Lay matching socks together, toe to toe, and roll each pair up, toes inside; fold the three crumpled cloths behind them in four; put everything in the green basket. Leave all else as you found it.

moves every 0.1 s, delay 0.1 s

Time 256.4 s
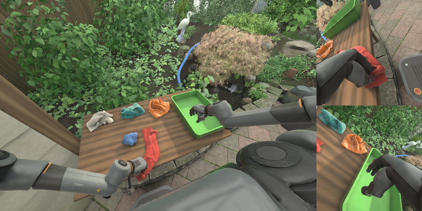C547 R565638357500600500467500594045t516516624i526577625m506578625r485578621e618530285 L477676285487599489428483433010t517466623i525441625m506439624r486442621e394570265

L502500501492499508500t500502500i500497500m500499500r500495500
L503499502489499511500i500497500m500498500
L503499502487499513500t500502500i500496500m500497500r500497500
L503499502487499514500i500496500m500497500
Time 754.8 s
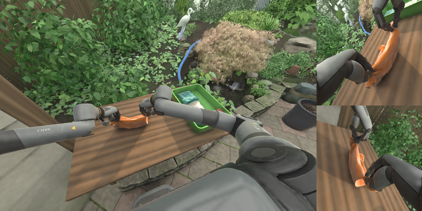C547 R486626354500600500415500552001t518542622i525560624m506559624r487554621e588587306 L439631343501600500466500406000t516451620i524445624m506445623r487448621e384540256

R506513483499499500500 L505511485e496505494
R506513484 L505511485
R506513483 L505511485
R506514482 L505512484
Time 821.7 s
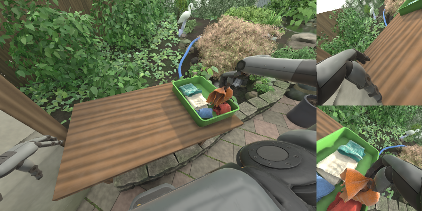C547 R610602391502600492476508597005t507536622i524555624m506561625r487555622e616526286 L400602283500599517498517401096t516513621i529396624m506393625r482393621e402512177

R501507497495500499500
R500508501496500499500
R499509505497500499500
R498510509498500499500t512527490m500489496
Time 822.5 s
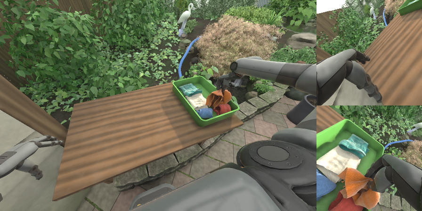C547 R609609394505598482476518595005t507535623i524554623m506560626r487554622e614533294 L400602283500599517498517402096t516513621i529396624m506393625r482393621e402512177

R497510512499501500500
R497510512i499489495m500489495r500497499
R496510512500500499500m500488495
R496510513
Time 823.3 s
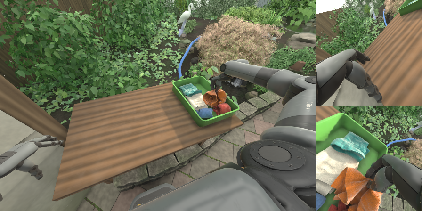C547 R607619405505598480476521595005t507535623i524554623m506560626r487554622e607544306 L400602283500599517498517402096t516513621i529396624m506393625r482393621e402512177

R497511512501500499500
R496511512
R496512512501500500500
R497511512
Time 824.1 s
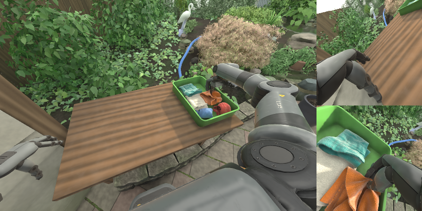C547 R604628415505598481476519595005t507535623i524554623m506560626r487553622e596554316 L400602283500599517498517401096t516513621i529396624m506393625r482393621e402512177

hold
hold
hold
R500502501
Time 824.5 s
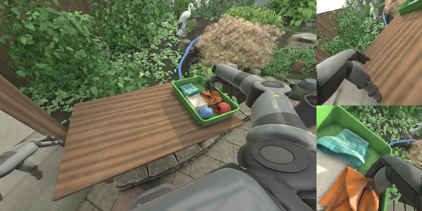C547 R604629416505598482476519595005t507535623i524554623m506560626r487553622e594555317 L400602283500599517498517401096t516513621i529396624m506393625r482393621e402512177

R500504503501500501500
R499505504
R499505505501501500500
R499505506502500500500
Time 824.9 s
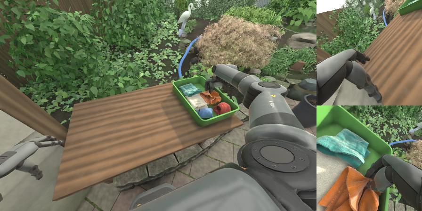C547 R604631417504598482476518595005t507535623i524554623m506560626r487553622e592557318 L400602283500599517498517401096t516513621i529396624m506393625r482393621e402512177

R500505505
R499505504501500500500
R499505503
hold
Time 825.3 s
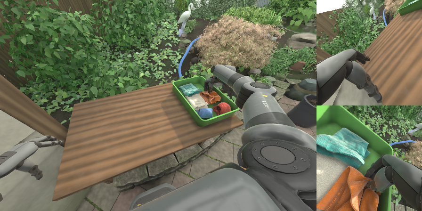C547 R603633419504599484476516596005t507535623i524554623m506560626r487553622e587559320 L400602283500599517498517402096t516513621i529396624m506393625r482393621e402512177

R499501501
R500500501t512528489
hold
hold
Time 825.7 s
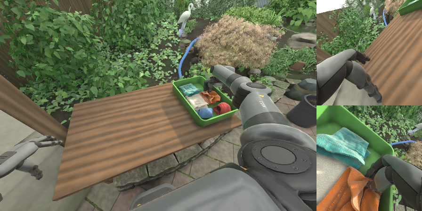C547 R603634419504599484476516596005t507535623i524554623m506560626r487553622e585560321 L400602283500599517498517402096t516513621i529396624m506393625r482393621e402512177

hold
hold
R501501501502501501500t512527490i499489496
R500501501504501501500t511519494i500494497m500491496r500500499
R500501501506501502500t510507499i500501500m500496498r500504499
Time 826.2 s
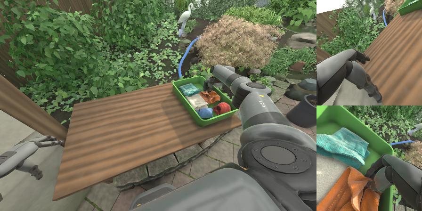C547 R603634420504599486476515596005t507535623i524554624m506560626r487553622e586560321 L400602283500599517498517402096t516513621i529396624m506393625r482393621e403512177

R500502501507501502500t510500501i500504501m500498499r499506499
R499502502506501502500t509497501i501506501m500501499r499508500
R498501502504501502500t508500499i500503500m500499498r500504500
R499501503503500501500t506497499i501506499m500503498r500505500
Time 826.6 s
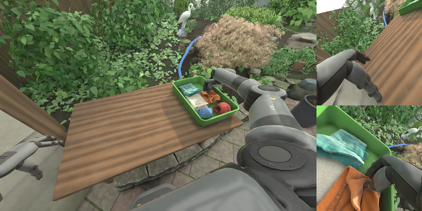C547 R603634421501600494477506597011t514532624i525560625m506561626r486559621e594559316 L400602283500599517498517402096t516513621i529396624m506393625r482393621e402512177

R499501503503500500500t504500499i500502500m500501499r500501500 L500500500
R499500503t502496499i501506499m500506499r500505500
R500500502501500501500t501496499i500503500m500504500r500504500
R499500503t500493500i500504500m500505501r499506500
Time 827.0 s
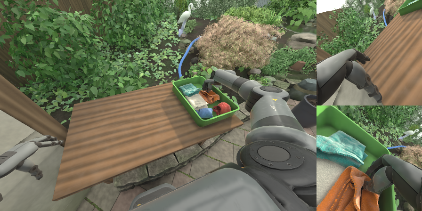C547 R602634422501600498477502597018t519530623i525565625m506563624r486563621e594560316 L400602283500599517498517401096t516513621i529396624m506393625r482393621e402512177

R499501503501499500500t499493500i500503501m500504501r499506500
R499500503t499493500i500503500m500504501r499507500
R500500502501500500500t499494500i500503500m500504500r499507500
R500500502501500500500t498494500i500504500m500504500r499507500
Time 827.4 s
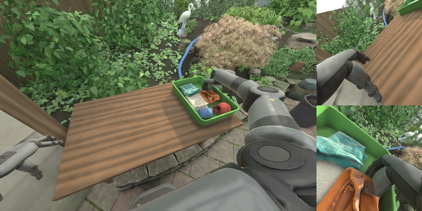C547 R602634423500600499476501597030t519522623i526569625m506569625r485570621e593560317 L400602283500599517498517401096t516513621i529396624m506393625r482393621e403512177

R500500501501499500500t498494500i500504500m500504500r499506500
R500499501501499501500t498494500i500504500m500504500r499506500
R501500501501500501500t499495500i500503500m500503500r500505500
R500497500502500500500m500502500
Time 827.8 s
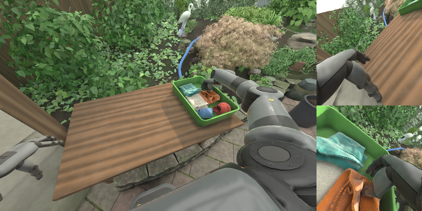C547 R602634424500600501475499597041t517516623i526573625m506574625r485577621e593561317 L400602283500599517498517401096t516513621i529396624m506393625r482393621e403512177

R500492500i500502500m500502500
R501487499501500501500t500500501r500499500
R500484499502500501500t500502501i500502500m500502500r500498500
R500482498t500503501m500501500r500497500
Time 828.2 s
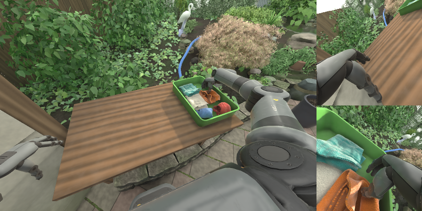C547 R602631424499600503475497597046t517513623i526576625m506576625r484580621e595559315 L400602283500599517498517401096t516513621i529396624m506393625r482393621e402512177

R500481498t500503500
R501482496t500504500i500497500m500498500r500497500
R501483493t500501500i500499500m500499500r500498500
R502484489499500500500t500504500i500498500m500498500
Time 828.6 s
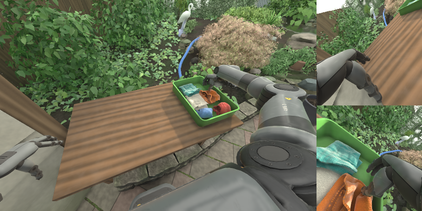C547 R602623423499600505476495597044t517516624i526577625m506577625r485577621e600554312 L400602283500599517498517401096t516513621i529396624m506393625r482393621e402512177

R503484486498500500500t500501500
R503484483497500500500i500501500
R503485483497500500500i500499500r500499500
R502488486498500500500i500499500
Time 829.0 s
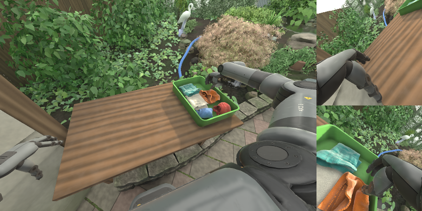C547 R603616417499600502476498597040t517519624i526575625m506575625r485576621e607548306 L400602283500599517498517401096t516513621i529396624m506393625r482393621e402512177

R502491489i500499500
R501495494499500500500e503492495
R500498498e500495499
Re499497500
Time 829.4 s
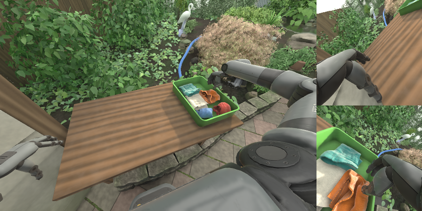C547 R604612412500600501476499597040t517518624i526574625m506575625r485575621e610543302 L400602283500599517498517401096t516513621i529396624m506393625r482393621e402512177

hold
hold
R501500499500503500500t500501500r500499500
R502500499500507500500r500498500
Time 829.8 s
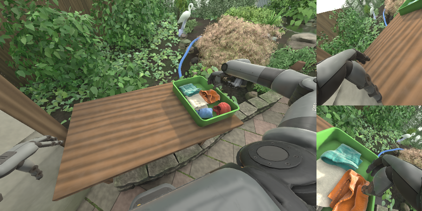C547 R604612412500600500476500597040t517518624i526574625m506575625r485575621e610542302 L400602283500599517498517401096t516513621i529396624m506393625r482393621e402512177

R502500498500510500500t500505500i500497500m500498500
R502500497500512500500t500502500i500498500
R503499497500514500500t500506499i500497500r500499500
R503500496500516499500t500501500i500499500m500498500r500498500
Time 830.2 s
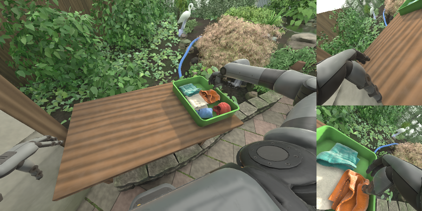C547 R604612412499600500489500599035t517521624i526573625m506574625r485574621e611541301 L400602283500599517498517401096t516513621i529396624m506393625r482393621e402512177

R503500496500516499500
R503501496500517500500i500499500m500498500r500498500
R503500497500517500500
R503500497500517500500i500500501r500499500
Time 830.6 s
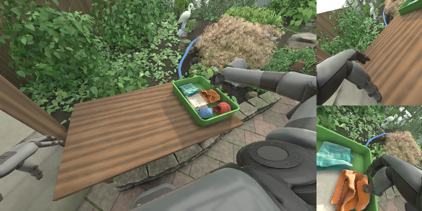C547 R606612410500600500514500599033t517522624i526571625m506572625r485572621e612539299 L400602283500599517498517401096t516513621i529396624m506393625r482393621e402512177

R504500496500516500500t500505499i500498500m500499500
R503500496500515500500t500502500m500498500r500499500
R503500497500514500500
R502501497500514500500t500499500m500499500r500499500
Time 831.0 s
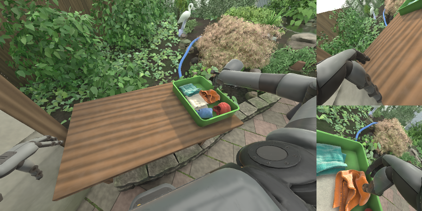C547 R607612408500600500537500593028t517525623i526570625m506570625r485571621e612539298 L400602283500599517498517401096t516513621i529396624m506393625r482393621e402512177

R502503497500514500500
R503503496500514500500t500501500r500499500
R503504496500514500500t501505500i500497500m500499500
R503504496500515500500t500501500i500499500r500499500
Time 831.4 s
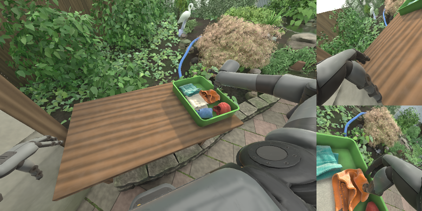C547 R609613407500600500556499583028t517524623i526569625m506569625r485570621e612541299 L400602283500599517498517401096t516513621i529396624m506393625r482393621e402512177

R503505496501515499500t500504499i500497499m500498499
R503505497501514499500t500499500i500499500m500501500r500499500
R502506497500513499500i500500501m500499500
R502505497500512500500t500499501i500500501r500498500
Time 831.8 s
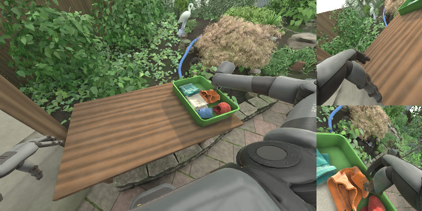C547 R610615405501600501573498568023t517528623i525566624m506568624r485569621e611543301 L400602283500599517498517401096t516513621i529396624m506393625r482393621e402512177

R502504497500511500500t500503500i500499500
R502504497500510499500t500501500m500499500
R502503498500508499500m500499500
R501502498500506499500t500499500
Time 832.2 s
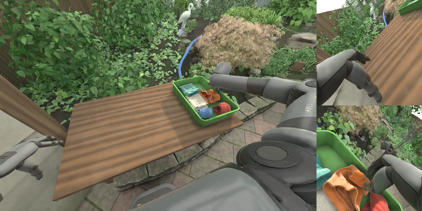C547 R611617404502600501584498555022t517528623i525566625m506567624r486567621e609545303 L400602283500599517498517401096t516513621i529396624m506393625r482393621e402512177

R501501499500504500500
hold
hold
hold
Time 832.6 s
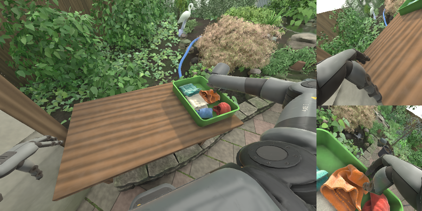C547 R611618404502600501587498549022t517527623i525566625m506567624r486567621e609546304 L400602283500599517498517401096t516513621i529396624m506393625r482393621e402512177

R499504499501501498500
R498508499502503497500e498501503
R497512498502504497500
R497513499502504496500
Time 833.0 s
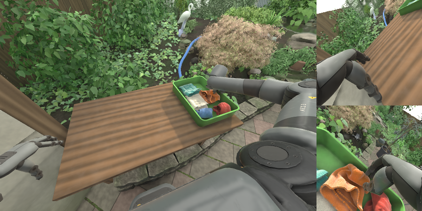C547 R611620403505600503588494547022t517527623i525566625m506567624r486567621e608547304 L400602283500599517498517401096t516513621i529396624m506393625r482393621e402512177

R498514498501503496500
R499513499501502498500
R499512499
R500510499500501500500
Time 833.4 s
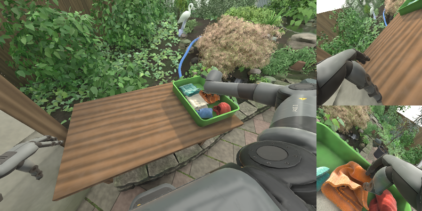C547 R610626403509599505590490543022t517527623i525566625m506567624r486567621e607550306 L400602283500599517498517401096t516513621i529396624m506393625r482393621e402512177

R500509499
R501510500499500501500
R501510501499500502500
R501509500499500502500m500501501
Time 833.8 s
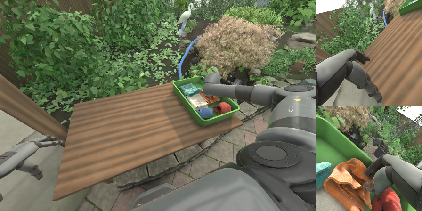C547 R610630403508600504590491543022t517527623i525566625m506565624r486567621e606552307 L400602283500599517498517402096t516513621i529396624m506393625r482393621e403512177

R501509500499500503500
R501509500i500501500m500502501
R501507500499500502500
R501505500m500502500
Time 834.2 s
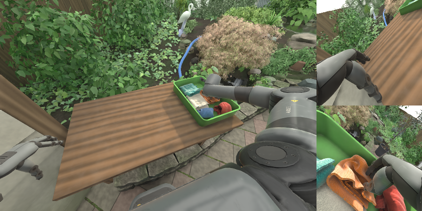C547 R610633403506600503590494543022t517527623i525566625m506566625r486567621e605554307 L400602283500599517498517402096t516513621i529396624m506393625r482393621e402512177

R501503500t500499500m500502500
hold
hold
R500502500499501502500t500497500i500503500m500505500r500503500
Rt500496500m500506500
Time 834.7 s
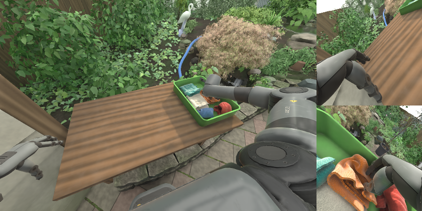C547 R610634403505600502590494542023t517527623i525567625m506566625r486567621e605554308 L400602283500599517498517402096t516513621i529396624m506393625r482393621e403512177

R500502500499501503500t500493500i501506500m500508500r500505500
R499502500499501504500r500502500
R499502499498501504500t500492500i501507500m500509500r500504500
R499502499498501504500t500493500m500508500
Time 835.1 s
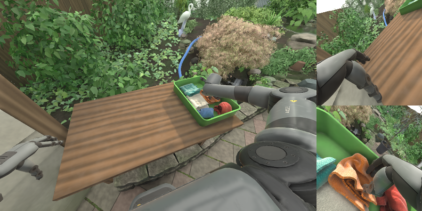C547 R609634403501600501591498541033t517522623i526572625m506572624r485571621e605554308 L400602283500599517498517402096t516513621i529396624m506393625r482393621e403512177

R499503500498501504500t500490500i501507500m500510500r500505500
R499503500498501504500t500490501i501506500r500504500
R498503499498501504500t500489500i501507499m500510500r500505500
R498502499498501503500t500489500i501507499m500509500r500504500
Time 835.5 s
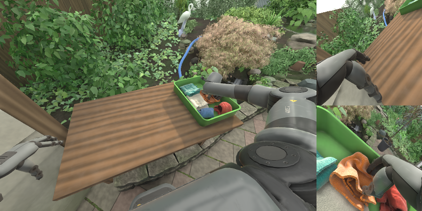C547 R608634402497600499592504540046t517516623i526578624m506579624r485576621e605554308 L400602283500599517498517402096t516513621i529396624m506393625r482393621e403512177

R498502499499501503500t500489500i501508500m500509501r500505500
R498502499499501503500t500489499i501508500m500508500r500505500
R498501499499501503500t500491499i501507500m500507500r500505500
R498501500t500491499i501508500m500507500r499506500
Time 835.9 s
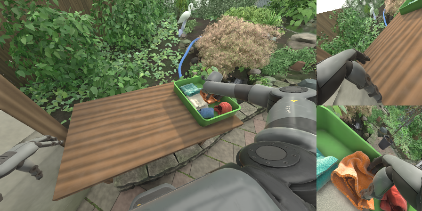C547 R607634402493600497592507538065t517506623i527585624m506588624r484582621e605554308 L400602283500599517498517402096t516513621i529396624m506393625r482393621e403512177

R498501500499501502500t500494500
R497500499i500502501m500505500r500501500
R497501499499500502500t500501501i500499501m500501500r500500501
R497501499499500502500i500502501m500499501r500506500
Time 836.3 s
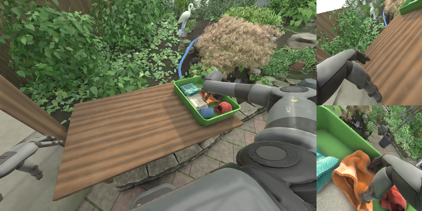C547 R606634401491600497592510537075t517500623i528590624m506594624r484586621e605554308 L400602283500599517498517402096t516513621i529396624m506393625r482393621e402512177

R497501499499500502500i500502500
R496501499t500498500i500505500m500501500r499507500
R496501499499500502500t500496500i500505500m500501500
R496501499499501502500t500495500i501505500m500502500r500503500
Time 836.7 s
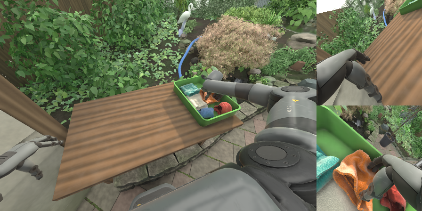C547 R605634401489599496592512537076t517502624i528593625m506594625r483593621e605553308 L400602283500599517498517402096t516513621i529396624m506393625r482393621e402512177

R496500499t500493500i501506500m500503500r500504500
R495501499499500502500t500494500i501506499m500503500
R495501499t500492499i501507499m500505500r500505500
R496500499t500492498i501508498m500506499r500505500
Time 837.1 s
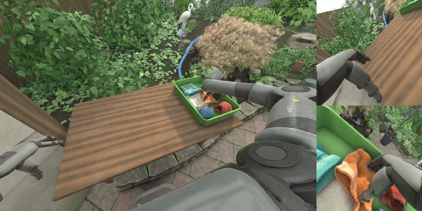C547 R603633400487599495592514536087t517495624i528599625m506599625r483597621e605553308 L400602283500599517498517402096t516513621i529396624m506393625r482393621e402512177

R496500499499500501500t500492497i501508498m500506499r500505500
R497500499t500493498i501507498m500506500r500504500
R498501500t501494497i501507497m500506500r500504500
R499501500500500501500t501499500
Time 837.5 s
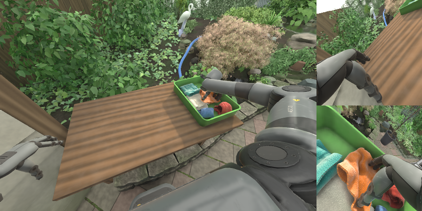C547 R602633400487599495592514536096t516486621i529607623m506606624r482603621e605553308 L400602283500599517498517402096t516513621i529396624m506393625r482393621e402512177

Rt500502501i500502499m500502500
Ri500499500
Rt500503501i500496501m500499500
Ri499494502
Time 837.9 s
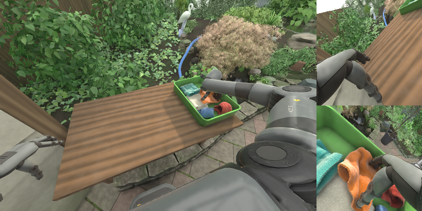C547 R602633400486599495592515536096t517487622i529608622m506609624r482605621e605553308 L400602283500599517498517402096t516513621i529396624m506393625r482393621e402512177

Ri499492503m500498501
Ri499490503m500498501
Ri499490503
R499500500i499491502m500498500
R499496500i499492502
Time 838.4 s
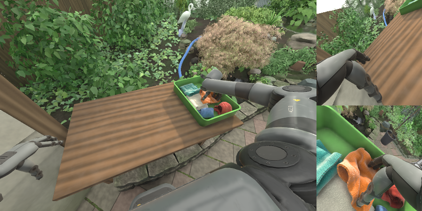C547 R602633400486599495592515536096t517488622i528600625m506606625r482605621e605553308 L400602283500599517498517402096t516513621i529396624m506393625r482393621e402512177

R499492500500500500500i499493502m500499500
R499489499i499494501
R499486499500500499500
R499485500i501507499
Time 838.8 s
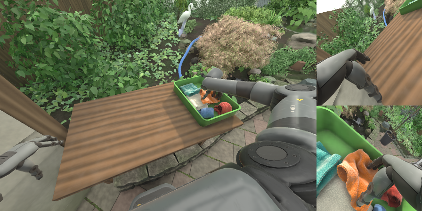C547 R601630399486599495592514536093t517489622i528592627m506605625r482605621e606551307 L400602283500599517498517401096t516513621i529396624m506393625r482393621e402512177

R499485500501500499500t500501501i501512498r500499500
R499486500501500498500i501512498
R499487500t500505502i500502499m500497500r500497500
R500488502500500498500t500503501i500499500m500499500r500496500e499493502
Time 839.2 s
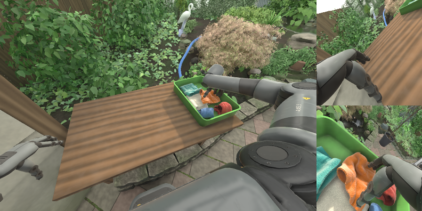C547 R601624399489599496592512536096t517489622i529601625m506605625r482604621e607549306 L400602283500599517498517401096t516513621i529396624m506393625r482393621e402512177

R500490504501500498500t500508502i500496501m500498500r501494500
R500490507501500498500t500502500i500502499m500498500r500498500
R501491509501500498500t500504500i500498498m500492500r500496500
R501491511501499498500t500503499i500497498m500490500r500496500
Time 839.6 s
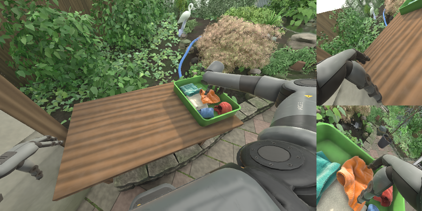C547 R601619401492600497593509536087t517496624i528595627m506602625r483599621e606547307 L400602283500599517498517401096t516513621i529396624m506393625r482393621e402512177

R502493511501499498500t500507500i500495498m500489500r501492500
R501495510t499504500i500499499m500495500r500496500
R501497510501500498500t499505500i500496500m500495500r501494500
R502498509501499497500t500504500i500495500m500495500
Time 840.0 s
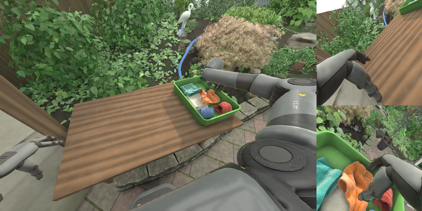C547 R602616406494600498593506537074t517501624i528591625m506591625r483593621e603548310 L400602283500599517498517401096t516513621i529396624m506393625r482393621e402512177

R502500508t500507500r501492500
R503501509501499498500t500504500i500496500m500495500r500496500
R502501509501498498500t500507500i500495500m500495500r501493500
R502501509501498498500t500509500i500495500m500495500
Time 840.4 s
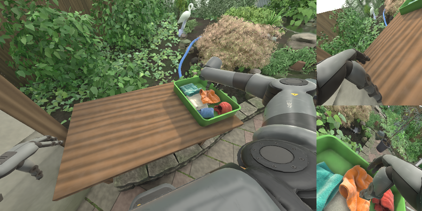C547 R603616410497600499592503538063t517507624i527586625m506586625r484586621e601550312 L400602283500599517498517402096t516513621i529396624m506393625r482393621e402512177

R503501508501498498500t500510500i499492500m500495500r501492500
R503501508501498498500t500508500i500495500m500495500r500495500
R503501507501498498500i499493500m500494500r500495500
R501501506m500494500r500495500
